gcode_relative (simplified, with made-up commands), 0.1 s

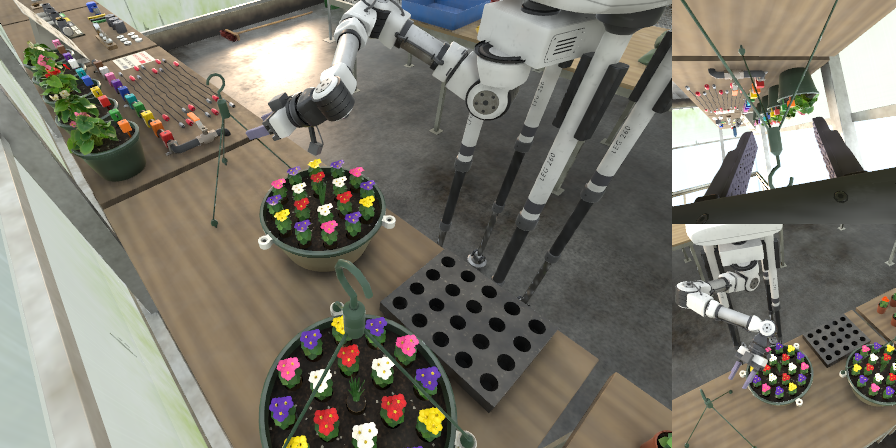R 809 -117 1117, 58 -67 -46, 74 67 -4, 56. Base. Camera 910 635 1557, -23 -64 -73, -92 39 -5

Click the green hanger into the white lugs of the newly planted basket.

G91 G1 X6.8 Y-17.1 Z0.4 A-0.4 B-1.3 C-0.3 S56.4
